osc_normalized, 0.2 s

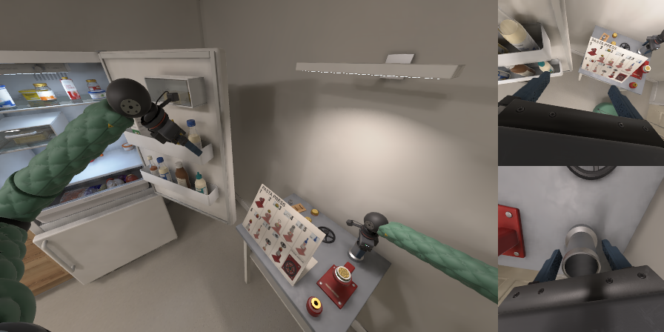R 736 -439 866, 0 0 -100, 95 -32 0, 76. L 618 321 1437, 52 -28 -81, -56 -82 -8, 110. Base. Camera 151 17 1685, 82 16 -54, 19 -98 0

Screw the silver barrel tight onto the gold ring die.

[0.001, -0.001, 0.002, -0.013, 0.000, 0.000, 0.35, 0.000, 0.000, 0.000, 0.000, 0.000, 0.000, -1.00, 0.000, 0.000, 0.000]
